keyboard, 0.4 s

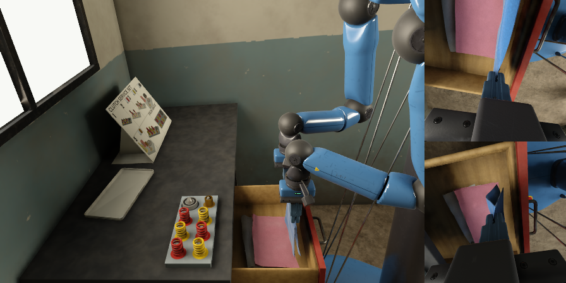R 198 696 948, -3 100 0, 100 3 -8, 2. L 184 696 767, -3 100 0, 100 3 -8, 2. Base. Camera 1545, -5 48 88, 100 9 0

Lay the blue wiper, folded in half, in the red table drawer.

R> d6 f14 k1 l1 x2 L> d5 f13 l1 x2
